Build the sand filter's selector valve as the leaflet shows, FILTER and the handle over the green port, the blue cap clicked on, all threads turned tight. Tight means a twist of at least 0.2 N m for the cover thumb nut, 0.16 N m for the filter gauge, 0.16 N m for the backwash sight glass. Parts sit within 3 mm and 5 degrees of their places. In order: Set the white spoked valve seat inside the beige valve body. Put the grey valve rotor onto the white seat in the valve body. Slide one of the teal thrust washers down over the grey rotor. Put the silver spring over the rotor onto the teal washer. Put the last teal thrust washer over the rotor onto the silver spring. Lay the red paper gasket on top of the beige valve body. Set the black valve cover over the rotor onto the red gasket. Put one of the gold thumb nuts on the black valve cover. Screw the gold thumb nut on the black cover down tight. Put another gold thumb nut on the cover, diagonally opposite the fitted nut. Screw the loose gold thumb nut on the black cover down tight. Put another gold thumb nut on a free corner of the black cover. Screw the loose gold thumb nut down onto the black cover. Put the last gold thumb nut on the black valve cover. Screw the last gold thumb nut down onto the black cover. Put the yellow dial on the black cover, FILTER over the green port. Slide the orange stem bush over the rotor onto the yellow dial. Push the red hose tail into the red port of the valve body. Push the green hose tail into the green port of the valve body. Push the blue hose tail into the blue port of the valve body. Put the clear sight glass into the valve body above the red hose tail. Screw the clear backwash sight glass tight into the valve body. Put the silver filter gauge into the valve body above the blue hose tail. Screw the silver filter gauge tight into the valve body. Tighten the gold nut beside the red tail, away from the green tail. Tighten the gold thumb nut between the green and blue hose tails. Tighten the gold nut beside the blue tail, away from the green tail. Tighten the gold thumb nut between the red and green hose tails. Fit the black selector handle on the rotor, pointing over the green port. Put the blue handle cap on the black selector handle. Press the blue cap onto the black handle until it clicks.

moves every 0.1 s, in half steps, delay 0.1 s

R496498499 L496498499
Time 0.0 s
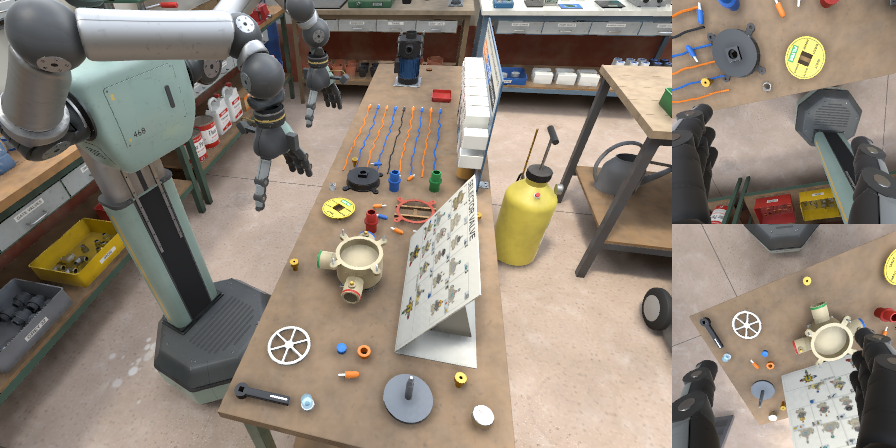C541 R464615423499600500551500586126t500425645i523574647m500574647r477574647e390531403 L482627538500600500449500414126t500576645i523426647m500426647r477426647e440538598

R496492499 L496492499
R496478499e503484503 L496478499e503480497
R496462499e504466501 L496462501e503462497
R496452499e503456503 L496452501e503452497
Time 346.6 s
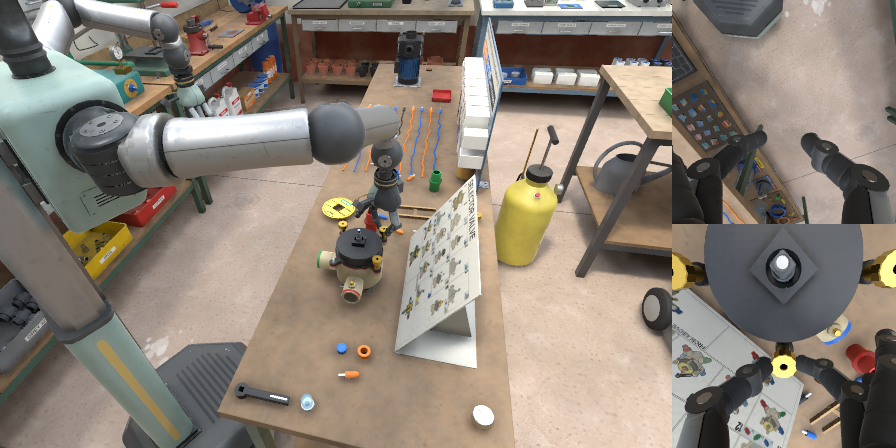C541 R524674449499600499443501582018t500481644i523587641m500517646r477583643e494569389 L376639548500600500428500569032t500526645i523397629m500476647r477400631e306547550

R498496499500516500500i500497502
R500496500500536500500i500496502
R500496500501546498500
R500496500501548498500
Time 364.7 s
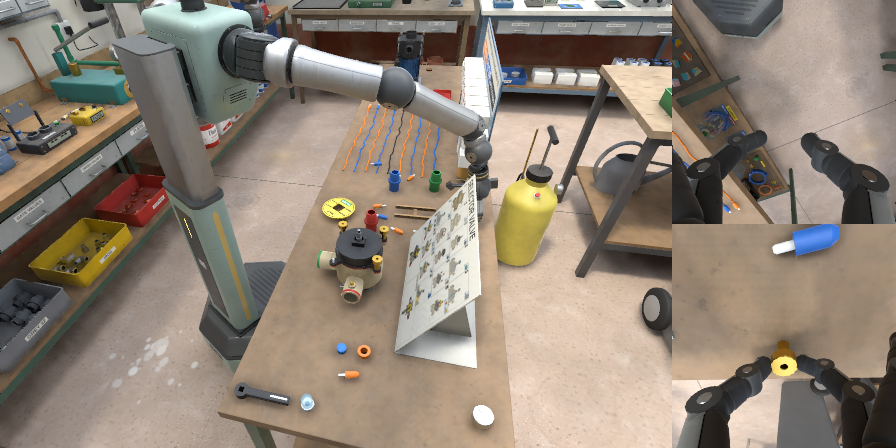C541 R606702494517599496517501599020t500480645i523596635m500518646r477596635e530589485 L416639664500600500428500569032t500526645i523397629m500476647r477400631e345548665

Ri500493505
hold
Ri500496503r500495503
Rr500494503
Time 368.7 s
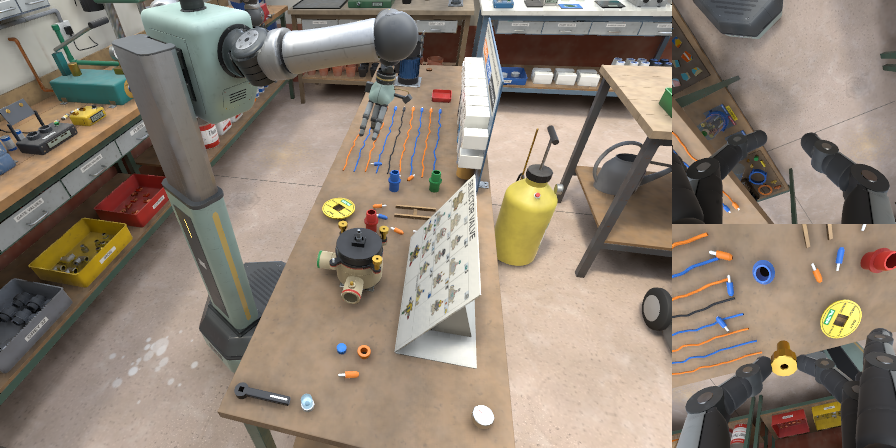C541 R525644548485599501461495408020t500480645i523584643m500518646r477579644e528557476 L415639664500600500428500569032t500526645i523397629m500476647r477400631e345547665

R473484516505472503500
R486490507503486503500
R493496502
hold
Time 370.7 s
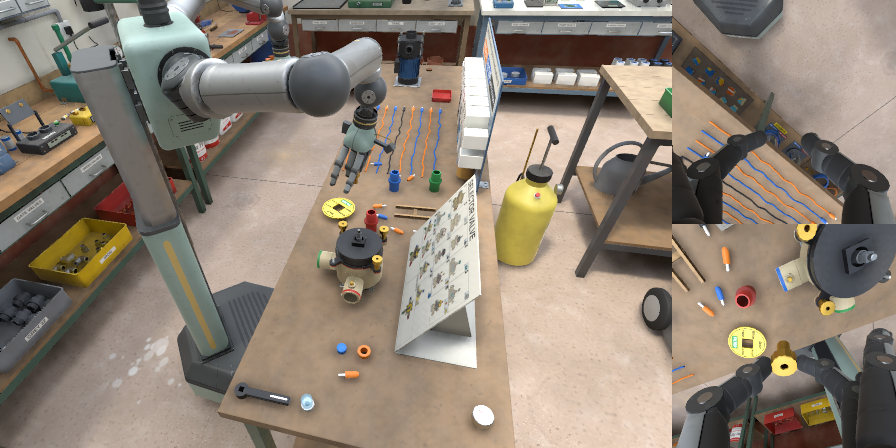C541 R504642468484598506444496417020t500481645i523584643m500518646r477578644e488555399 L446641610500600499457501590032t500526645i523397629m500476647r477400631e377548637

B462469443
B470476454
B482486470
B493495487
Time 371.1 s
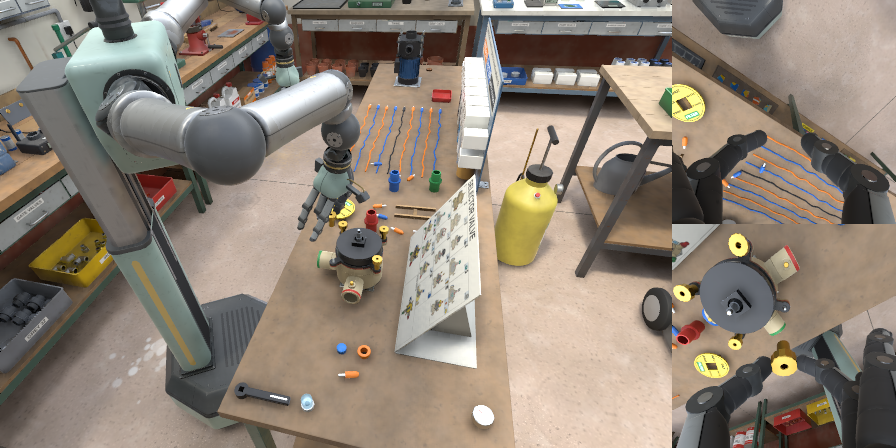C541 R488642426486598511432498427020t500481645i523584643m500518646r477578644e462555364 L453638576500600501472499596032t500526645i523397629m500476647r477400631e392547616

hold
hold
hold
hold
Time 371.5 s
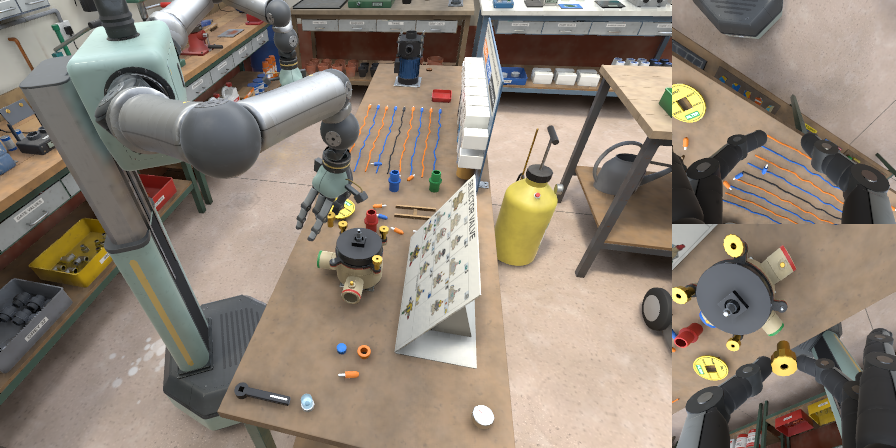C541 R489642428485598509431497428020t500481645i523584643m500518646r477578644e458555361 L455640579500600500472500596032t500526645i523397629m500476647r477400631e394548614

hold
hold
hold
hold
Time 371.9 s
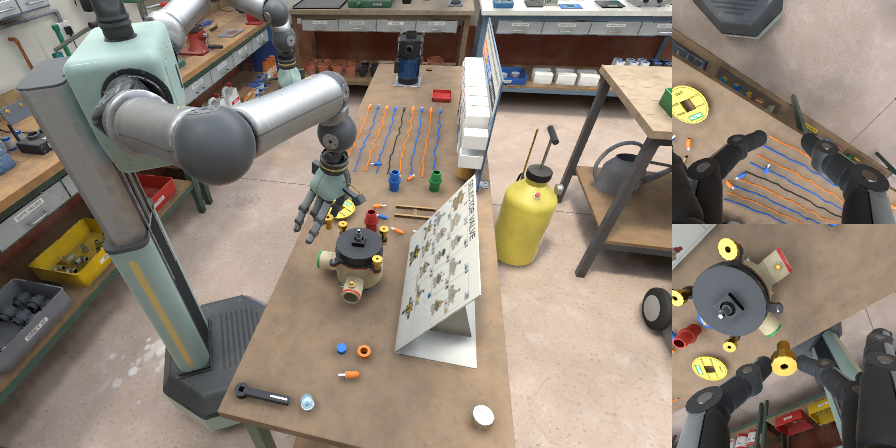C541 R488642426486598510431497428020t500481645i523584643m500518646r477578644e458555360 L454639576500600500473500596032t500526645i523397629m500476647r477400631e394547614

hold
R498524501
R498550501
R499568504500498500500
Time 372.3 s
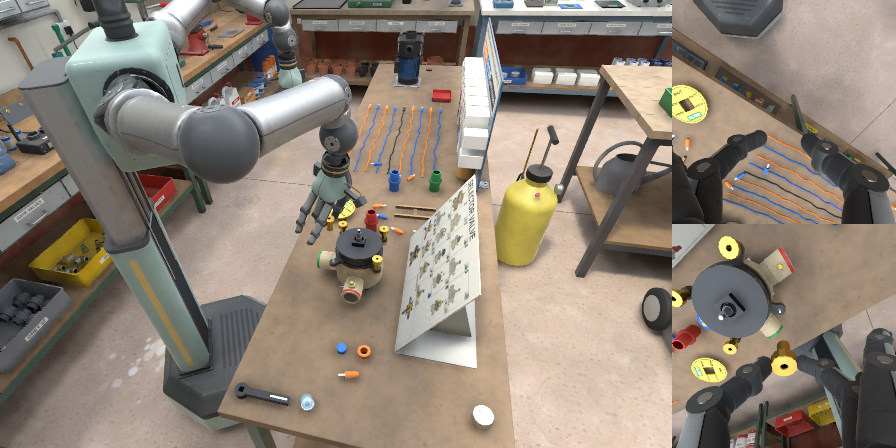C541 R488646427485598510431497428020t500481645i523584643m500518646r477578644e458555360 L454639577500600500472500596032t500526645i523397629m500476647r477400631e394548614

R501570504
R501562504
R499550504
R498538501
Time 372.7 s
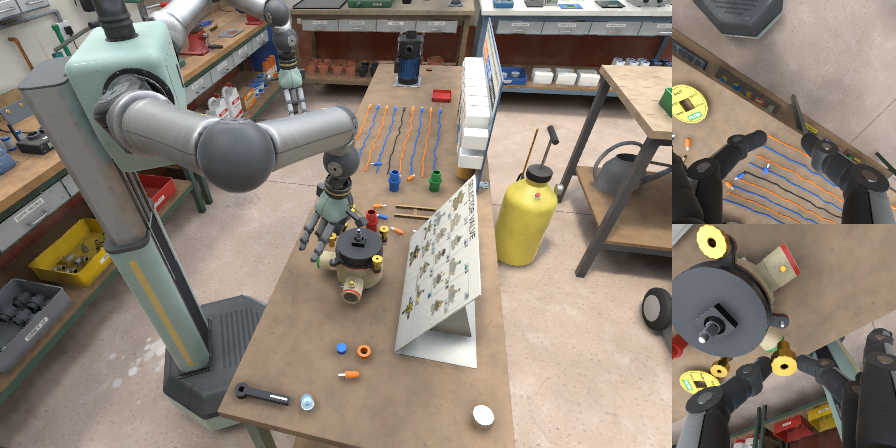C541 R489660428485598509432496427020t500481645i523584643m500518646r477578644e462561363 L454639577500600500472500596032t500526645i523397629m500476647r477400631e394548614

R496528499e508506508
R499514498
R498504499
hold
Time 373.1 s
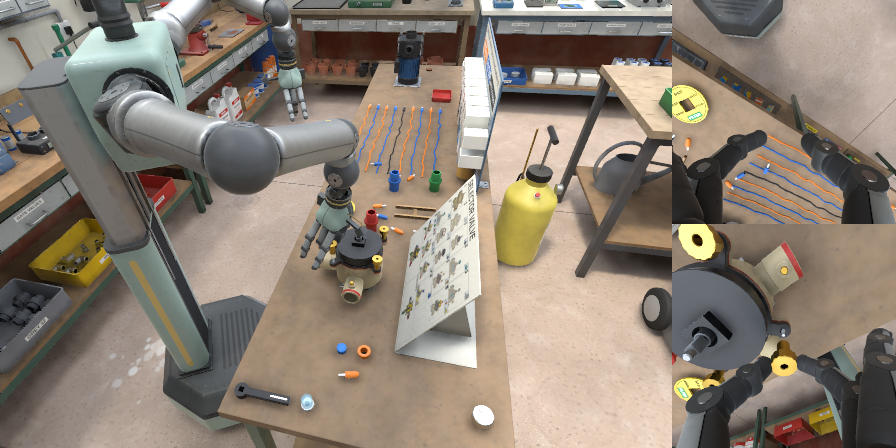C541 R489666428485598509432497427020t500481645i523584643m500518646r477578644e463563364 L454639577500600500472500596032t500526645i523397629m500476647r477400631e394547614

hold
R499512498t500515494m500478491
R499526496t500518493m500473488
R499524498t500519492
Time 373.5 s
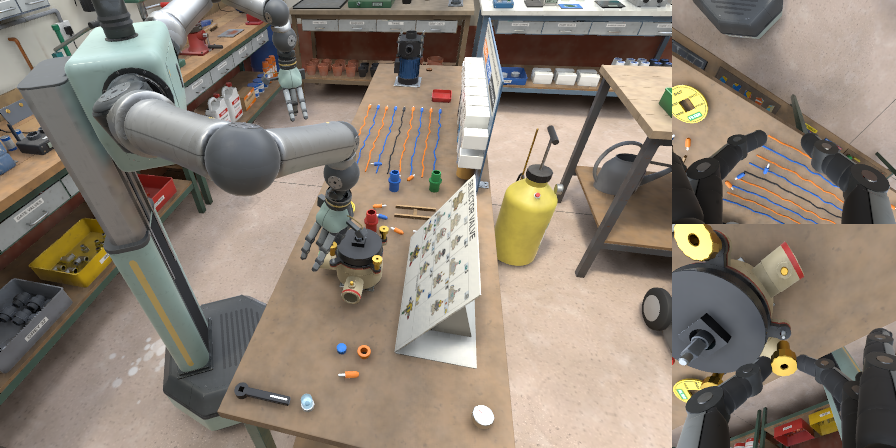C541 R489668428485598509432497427020t500481645i523584643m500518646r477578644e464563364 L454639577500600500472500596032t500526645i523397629m500476647r477400631e394547614

R499514498m500473487
R498508499r500499501
R496506501
hold
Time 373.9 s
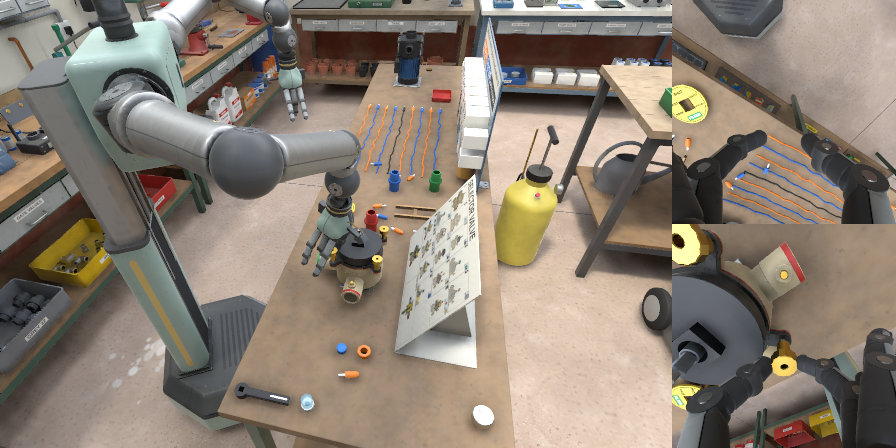C541 R489671427485598509432497427019t500481645i523584643m500518646r477578645e464565365 L454639577500600500472500596032t500526645i523397629m500476647r477400631e394547614

R498500499
hold
R498498499
Rt500519492m500471487
R498502499t500520491m500470485
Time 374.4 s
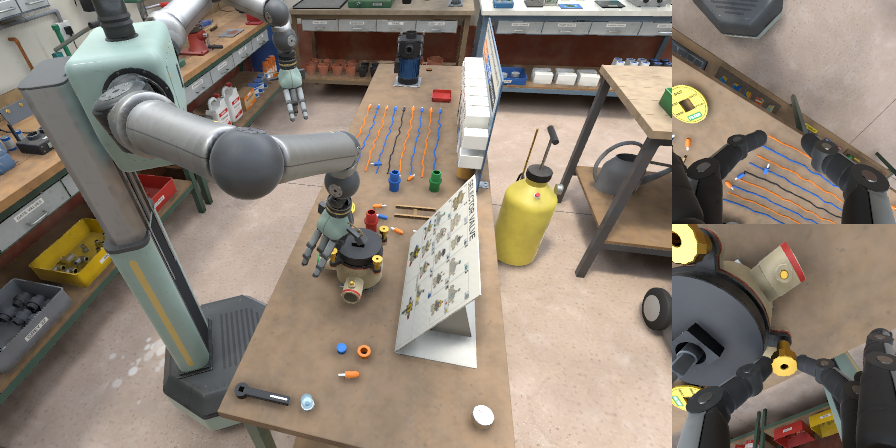C541 R489672427485598509432497427019t500481645i523584643m500518646r477578645e464565365 L454639577500600500472500596032t500526645i523397629m500476647r477400631e394547614

R498506499500506500500t500519492m500471487
R496504499500532500500t500518493m500474488
R496500499500562500500t500514495m500478491
R496500499500578500500t500513495m500481492
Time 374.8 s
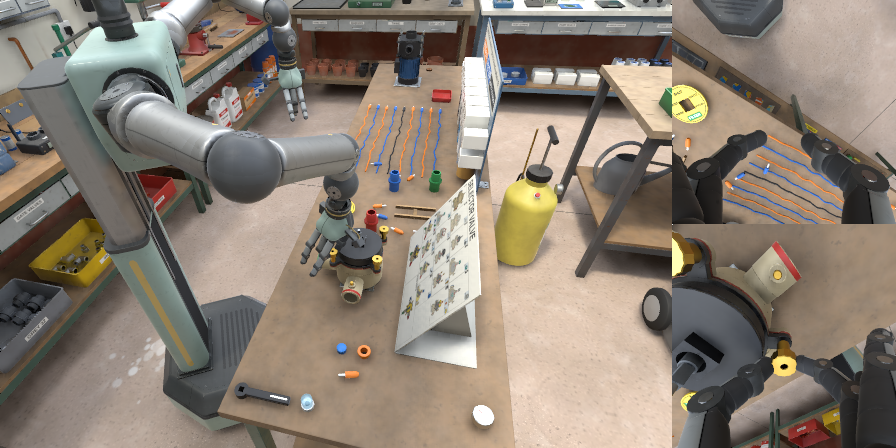C541 R489672427487599511421497439017t500482644i523584643m500517646r477578645e464566364 L454639577500600500472500596032t500526645i523397629m500476647r477400631e394547614

R496500499500582500500t500512496m500482493e477508476
R494500500500582500500t500511496m500484494
R494500500500576500500t500508497i500503498m500488496
R496498501500550500500t500503499i500501499m500495499
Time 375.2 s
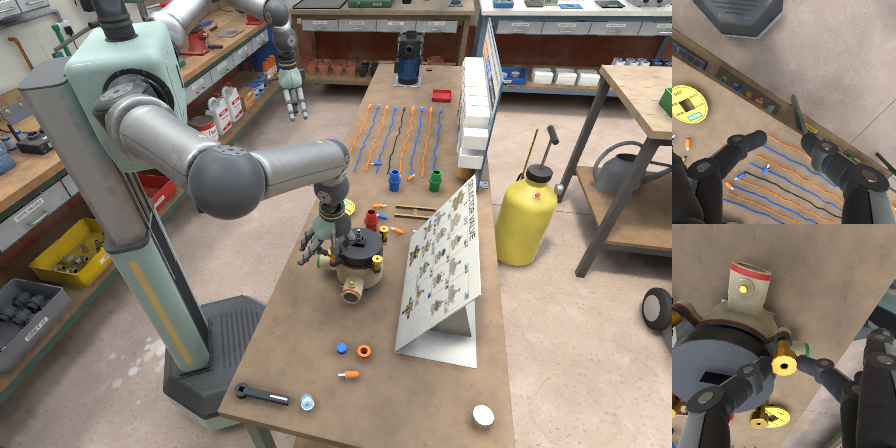C541 R488672427496599516400497493019t500481645i523585643m500518646r477578645e458568358 L454639577500600500472500596032t500526645i523397629m500476647r477400631e394548614

R496496501t500501500i500501500m500499500
R498496501502504501500t500500499m500501500
Rt500500499i500502499
Rm500501499
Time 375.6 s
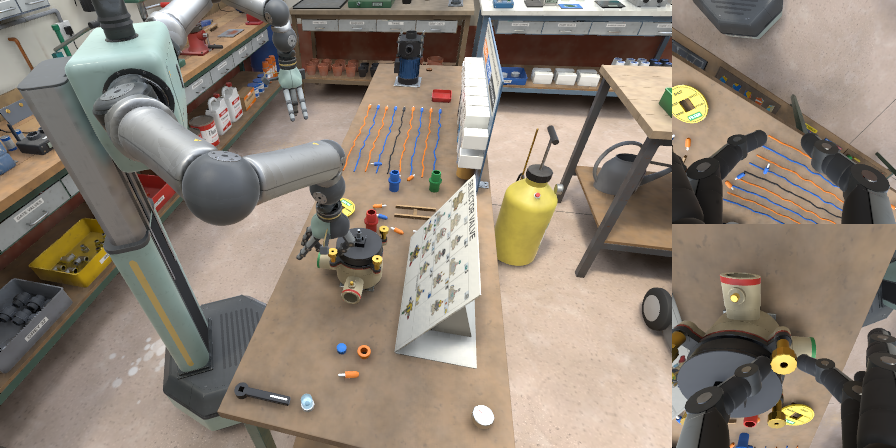C541 R488672427498599517400497508023t500479645i523584643m500520647r477578645e456569356 L454639577500600500472500596032t500526645i523397629m500476647r477400631e394548614

Rt500497500i500504498m500503500r500505498
Rt500495500i500508495m500505500r500511494
Rt500494500i500507496r500514492
Rt500496500i500511492r500517489
R498498499494482498500t500499500i500507495m500501500r500513491
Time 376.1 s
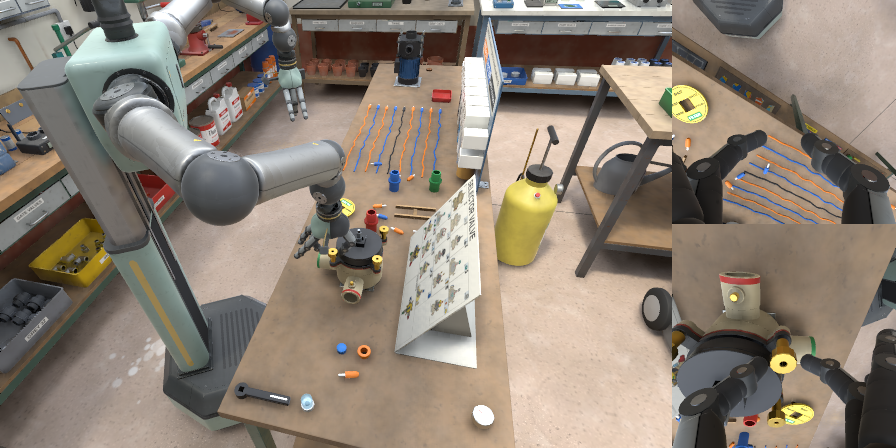C541 R488672427498599517400497508032t500474645i523590639m500524646r477588640e456569356 L454639577500600500472500596032t500526645i523397629m500476647r477400631e394548614

R498496499487442495500i500508494r500511492e533482531
R498494499480410491500i500507494
R499496502478400490500r500504496
R496498501482400491500e535482540
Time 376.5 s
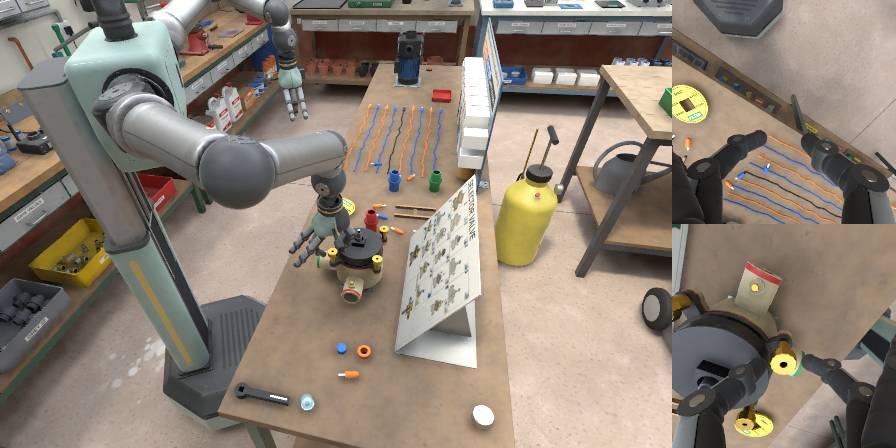C541 R488671427497600506407500462033t500474645i523599633m500525646r477601631e462567362 L454639577500600500472500596032t500526645i523397629m500476647r477400631e394547614

R498498499491398494500i500504496
R498498499499398498500
R496500499500398500500e502508501
R498502499500400500500i500503498
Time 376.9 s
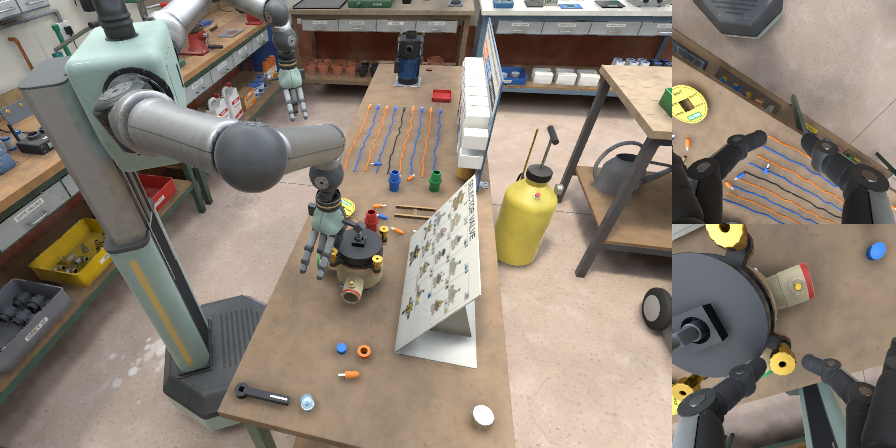C541 R488671427499600499459499409033t500474645i523599632m500525646r477602629e466564367 L454639577500600500472500596032t500526645i523397629m500476647r477400631e394547614

R498502499500400500500
R500500500500398500500t500503500i500503497m500497500
R498498499500398500500t500504500m500495500e504488507
R498498499500398500500t500504500
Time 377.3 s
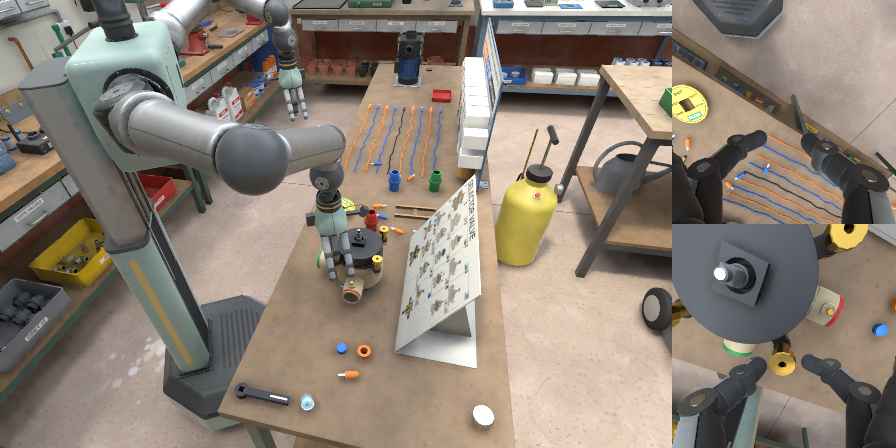C541 R488672427499600499533499405031t500475645i523602630m500524646r477602629e466565367 L454639577500600500472500596032t500526645i523397629m500476647r477400631e394548614

R498498499502398501500t500504500m500495500
R498500499500418500500t500501500m500498500
R498498499500456500500t500507498i500497502m500489496r500499501
R498498499500510500500t500515495i500494505m500478491r500497503
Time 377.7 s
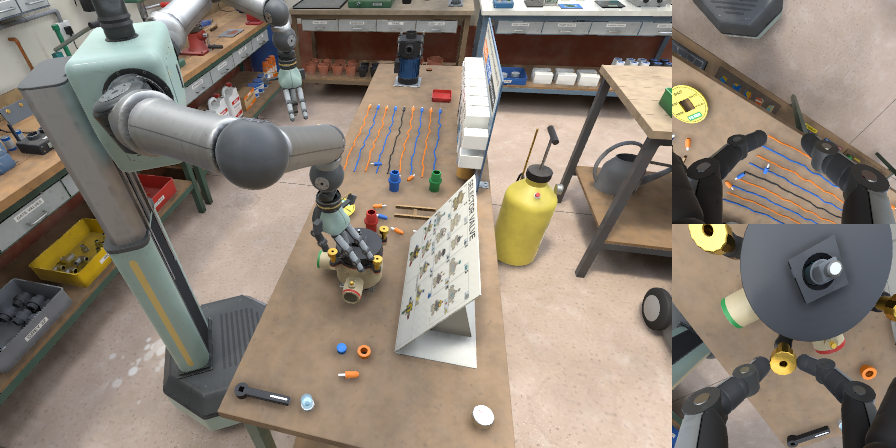C541 R488672427499600499583500445024t500477645i523602629m500520647r477602629e466563368 L454639577500600500472500596032t500526645i523397629m500476647r477400631e394548614

R498498499500568500500t500521492i500494505m500469485r500494505e501500498
R498498499501606498500t500520492i500494505m500471486r500494505
R498498499501618498500t500521491i500494505m500471485r500494505
R500498500500618500500i500493505m500472486r500494505
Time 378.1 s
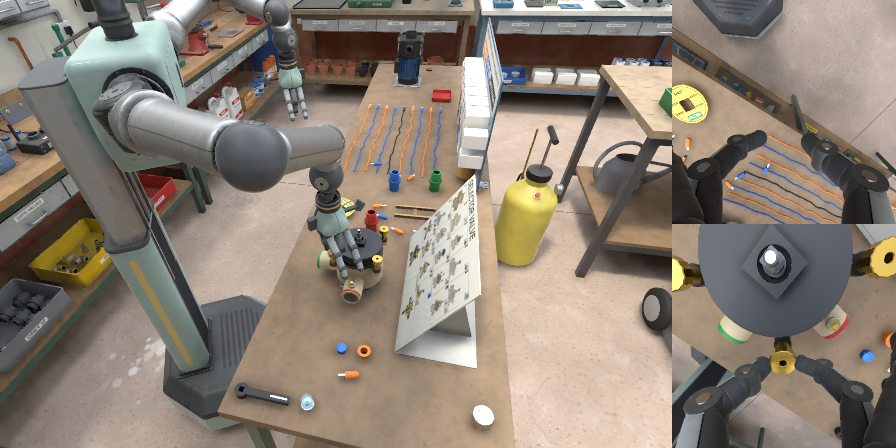C541 R488672427499600499544500410020t500479645i523596635m500517646r477597634e466564367 L454639577500600500472500596032t500526645i523397629m500476647r477400631e394547614

R500498500500620500500i500493504r500493505e503506505
R501498498500620500500i500493504m500472487r500493504
R501496498500618500500t500520492i500493504r500493504
R501498496498616499500i500493504r500493504
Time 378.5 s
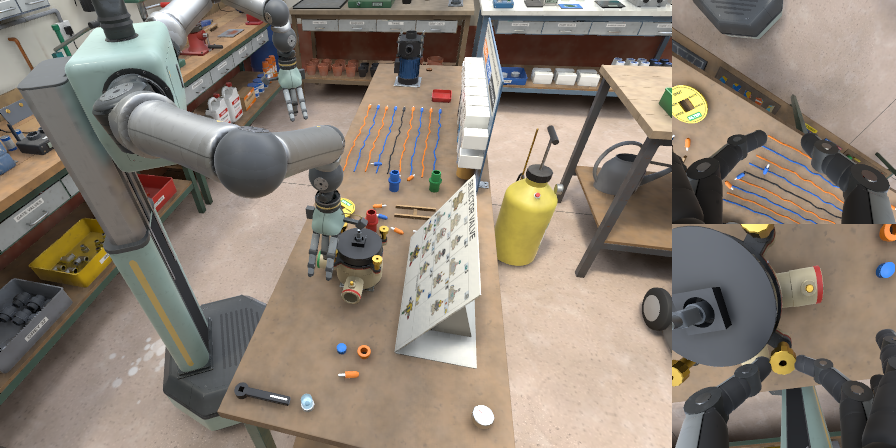C541 R488672427499600500458499409020t500479644i523588640m500517646r477589639e466566366 L454639577500600500472500596032t500526645i523397629m500476647r477400631e394548614

R501498496498618499500i500493504m500473487r500493504e503502503
R499498496500620500500t500519492i500493503r500493504
R499498496500618500500t500519493m500474488r500493503
R500498494500618500500t500518493
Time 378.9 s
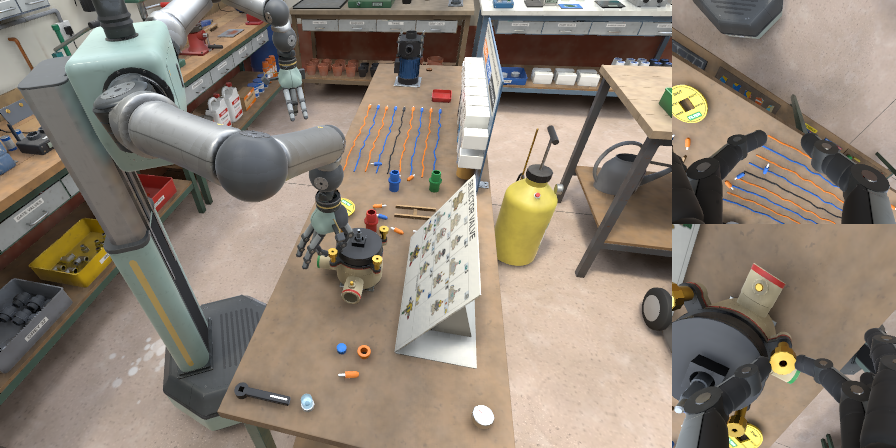C541 R488672428499600500403499474020t500479644i523580644m500517646r477582643e466568366 L454639577500600500472500596032t500526645i523397629m500476647r477400631e394547614

R498498493498618499500i500499501m500475488e501506502
R497498495498620499500
R497498495500618500500
R495498495500616500500e499506498
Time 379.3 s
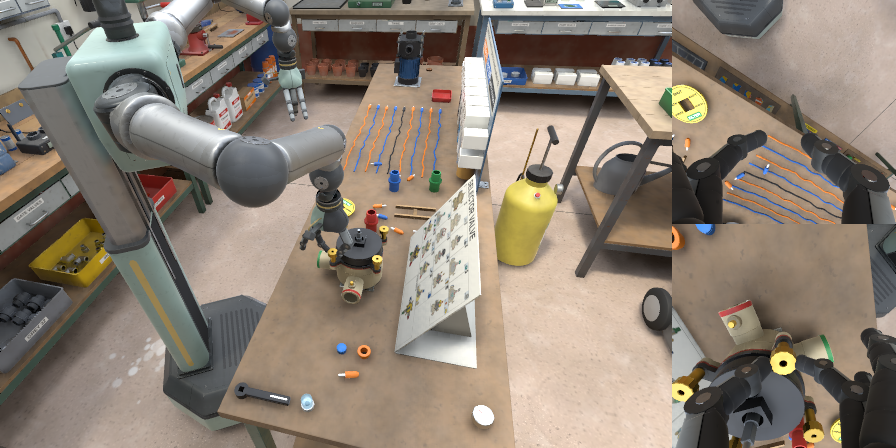C541 R489672428500600499419500558020t500479644i523578645m500517646r477577645e465570366 L454639577500600500472500596032t500526645i523397629m500476647r477400631e394548614

R495496495499616502500t500517493m500476489
R495496495499618502500
R495498497500618500500e502504501 Le504498499
R495498497500596500500t500509497m500486495
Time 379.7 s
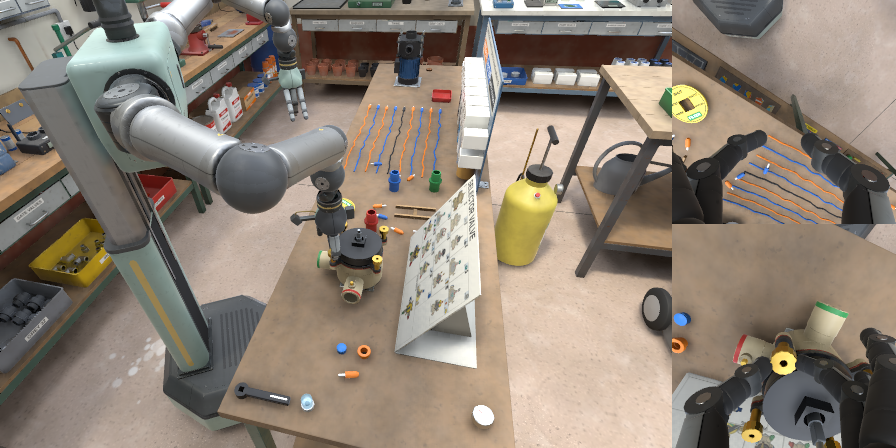C541 R489672428499600500492500600020t500480644i523578645m500518646r477577645e465571365 L454639577500600500472500596032t500526645i523397629m500476647r477400631e394548614

R494496498500552500500t500501500m500498500
Rt500499500m500501500
R494498498t500499500
Rt500499499m500500499
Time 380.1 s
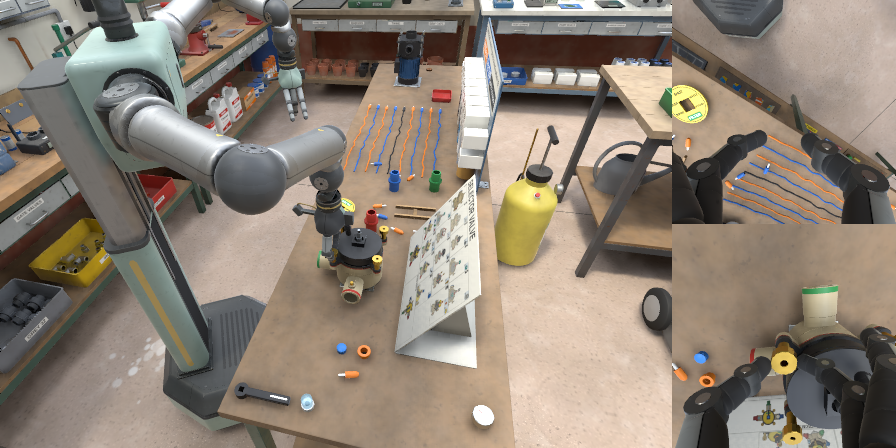C541 R488672427500600500526500597024t500478645i523578645m500520647r477577645e464572364 L454639577500600500472500596032t500526645i523397629m500476647r477400631e394547614

Rt500499500
Rt500496500i500502499m500503499r500502499
hold
Rt500497500
Rt500499500i500506497m500502500r500506497
R499498498t500499500i500513492r500512494
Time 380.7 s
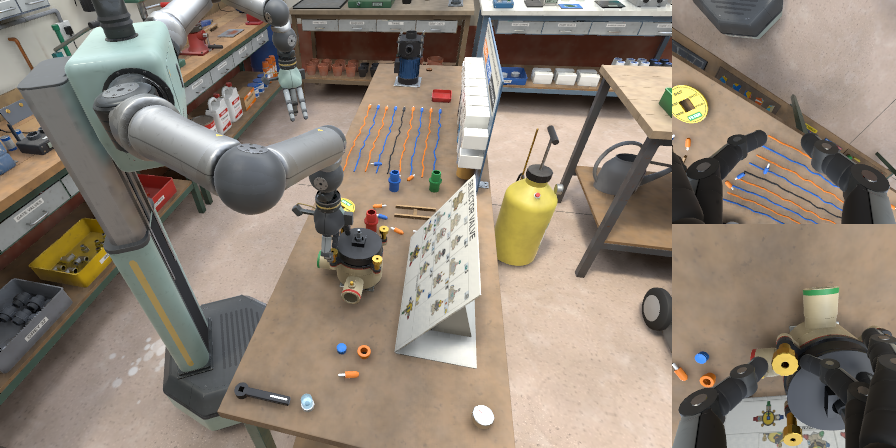C541 R488672427500600499525501597030t500475645i523579645m500523646r477579644e464572364 L454639577500600500472500596032t500526645i523397629m500476647r477400631e394548614

Ri500514492r500518490
Ri500513491
Ri500511492r500512491
R498498501500496500500i500509493
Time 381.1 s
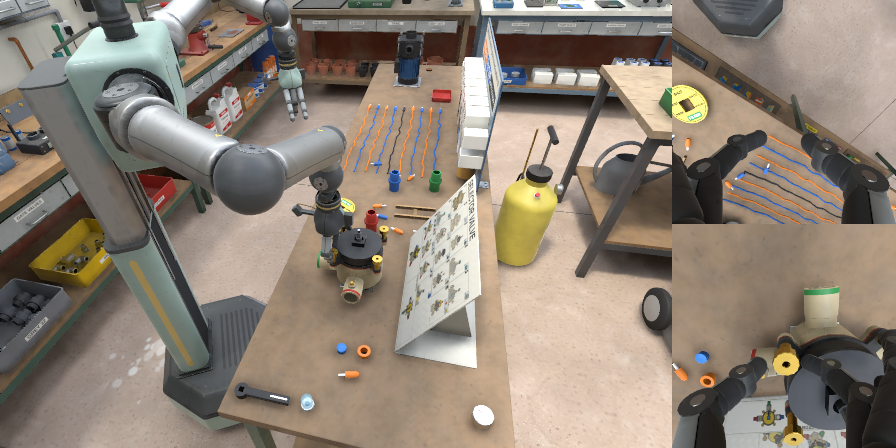C541 R488672427500600499525501597032t500474645i523593637m500524646r477595635e464572364 L454639577500600500472500596032t500526645i523397629m500476647r477400631e394548614

R498498501500456500500
R497500503500410500500i500504497r500504496
R498500501500386500500e506492508
R498500499500384500500i500501499
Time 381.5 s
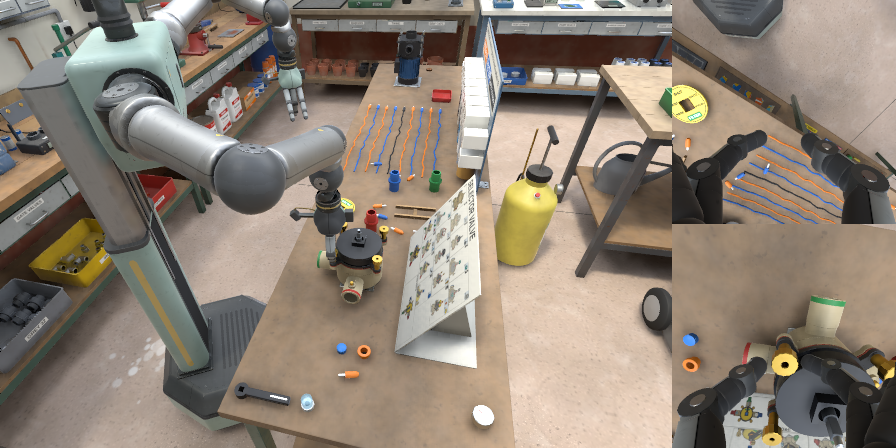C541 R488672427499600500492500600032t500474645i523601630m500524646r477599633e465572365 L454639577500600500472500596032t500526645i523397629m500476647r477400631e394548614

R500498500500382500500
R498498499500384500500e505490505
R498496499501382498500
R498494499501382498500
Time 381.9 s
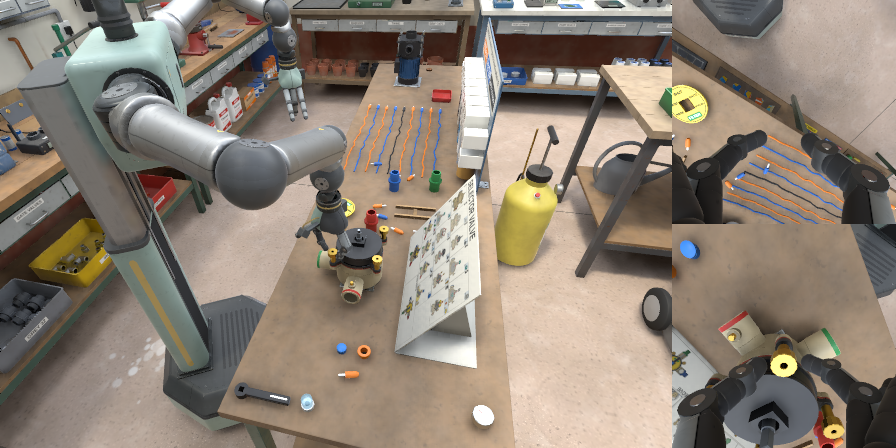C541 R488672427499600499419499558032t500474645i523602629m500524646r477599633e465570365 L454639577500600500472500596032t500526645i523397629m500476647r477400631e394548614

R496494499500380500500e503488503
R496496499500382500500
R498498499500382500500
R498500499500382500500e506494510
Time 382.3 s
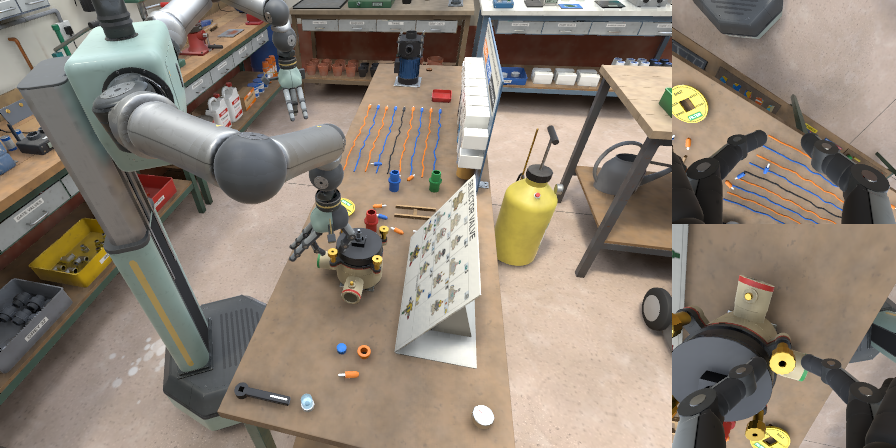C541 R488671427499600500403499475032t500474645i523602629m500524646r477599633e465568365 L454639577500600500472500596032t500526645i523397629m500476647r477400631e394547614

R498500499500384500500
R498500499501382498500
R498500499501382498500e506490510
R498502499500382500500t500501500
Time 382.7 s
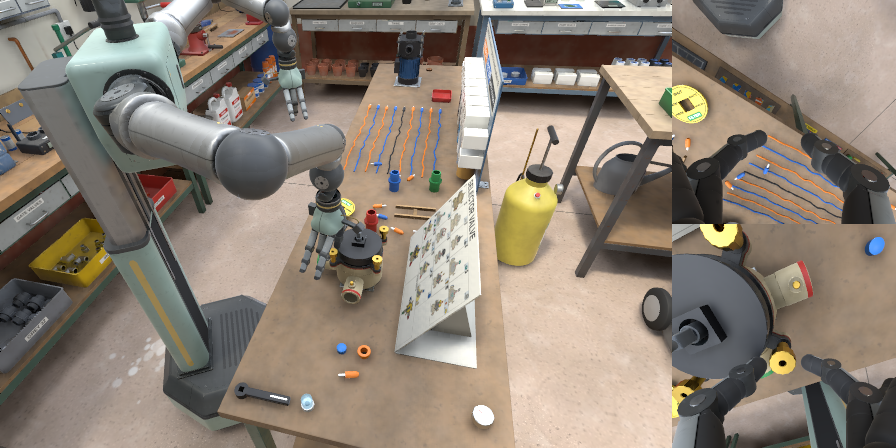C541 R488672427499600499458499409032t500474645i523602629m500524646r477599633e466567366 L454639577500600500472500596032t500526645i523397629m500476647r477400631e394548614

R498500499500382500500t500504500m500496500
R498500499500382500500e503490503
R500498500500384500500t500504500
R500498500500388500500t500504500m500496500
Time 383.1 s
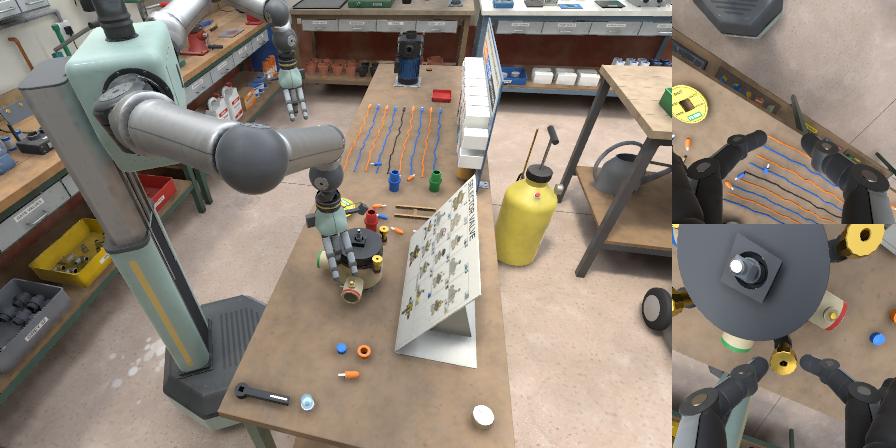C541 R488672427499600499543499410028t500477645i523602629m500522646r477599633e466564367 L454639577500600500472500596032t500526645i523397629m500476647r477400631e394547614

R496500499500426500500t500502499m500496499
R496498499500474500500t500510497i500496504m500485495r500501499
R498498499500538500500t500517493i500494505m500474488r500498501e503498505
R498498499500590500500t500519492i500494505m500471486r500495504
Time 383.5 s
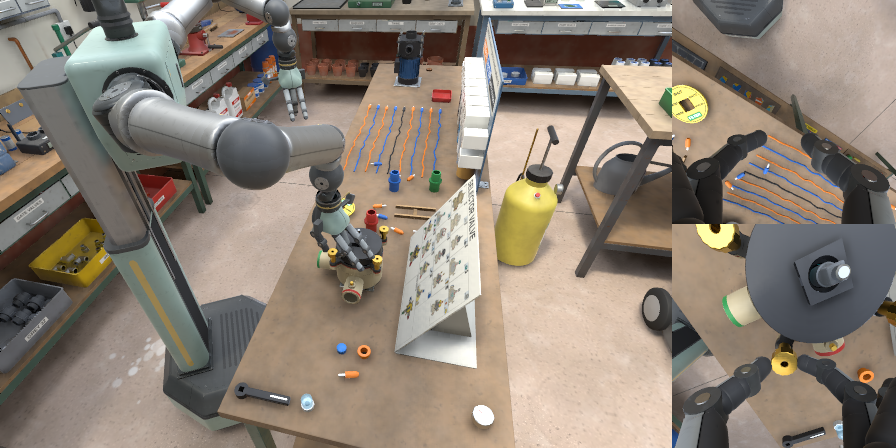C541 R488672427499600499583500445022t500480644i523602629m500519646r477598633e467563368 L454639577500600500472500596032t500526645i523397629m500476647r477400631e394547614

R498498499500614500500t500519492i500494505m500471486r500495504
R498498499501620498500t500519492i500494505r500496503e500508500
R498498499501616498500i500493505m500472487
R498498499500616500500i500493505r500498501
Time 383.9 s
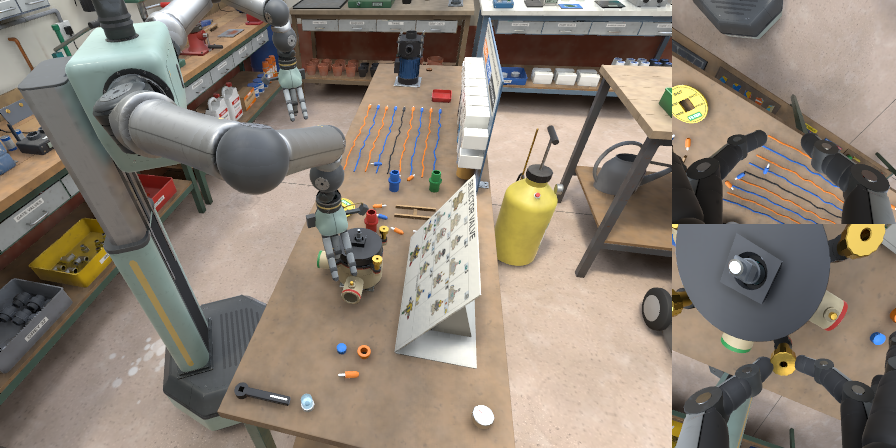C541 R488672427499600499522499403019t500481644i523595635m500517645r477592638e466565367 L454639577500600500472500596032t500526645i523397629m500476647r477400631e394548614

R498498499500618500500
R499498498500618500500i500496503r500499501e501508502
R499496498500618500500r500497502
R498498499500618500500i500499501r500496503
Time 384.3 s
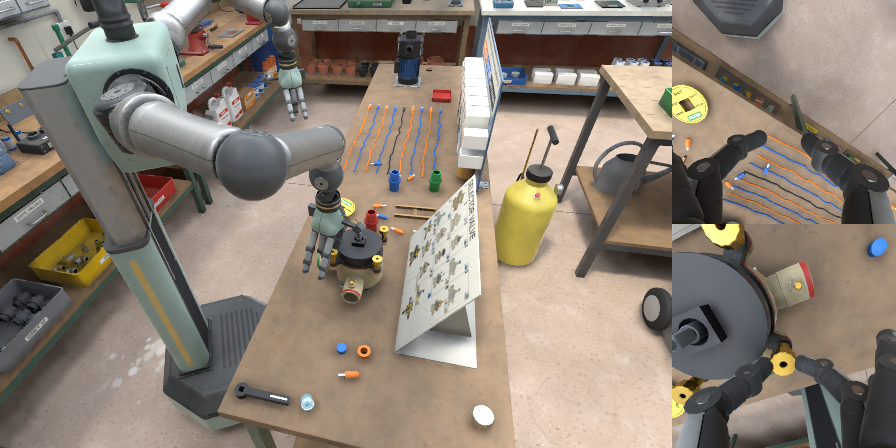C541 R488672427499600499440499420019t500481644i523589640m500517645r477589640e466567366 L454639577500600500472500596032t500526645i523397629m500476647r477400631e394548614

R497498497500620500500i500501499r500498501e500506500
R497498497500618500500
R497498497500618500500r500502499
R497498497500618500500e500504500
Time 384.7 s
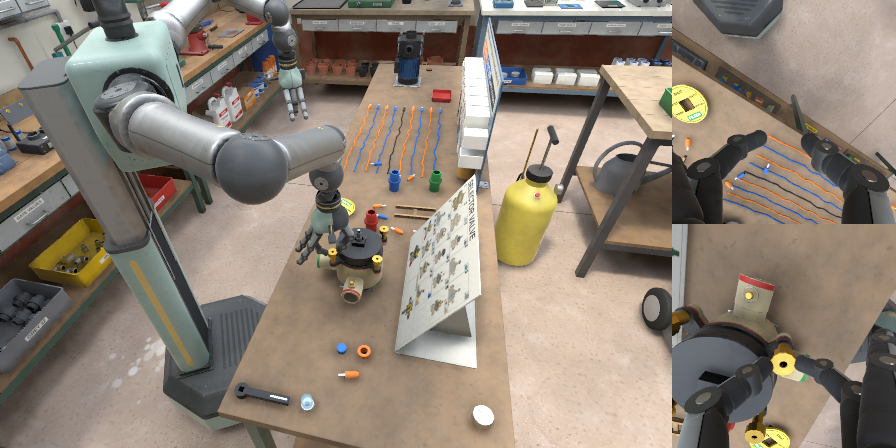C541 R488672428499600499400499495019t500481644i523586642m500517646r477585643e465569366 L454639577500600500472500596032t500526645i523397629m500476647r477400631e394547614

R496498499500618500500
R496496499500618500500
R496498499500618500500
R496498499499618502500e501506502
